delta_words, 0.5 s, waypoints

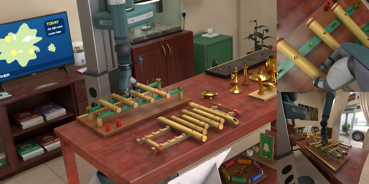R -79 677 1755, 48 80 36, -64 60 -48, 9, tips 15 30 124, 15 63 125, 6 45 63. Base. Camera 1551, -4 36 93, 100 10 0

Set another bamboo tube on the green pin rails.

R right 0 open 10t500494500i500507500m500499507 B500500500
